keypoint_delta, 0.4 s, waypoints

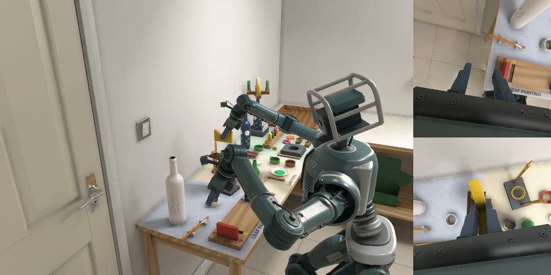R 56 691 1677, -46 86 21, 40 -1 92, 15. L -6 696 1121, -38 90 21, 49 0 87, 40. Base. Camera 1708, -1 38 92, 100 4 0

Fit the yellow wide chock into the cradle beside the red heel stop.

R513518352506499515494500487 L500500500 B500500500
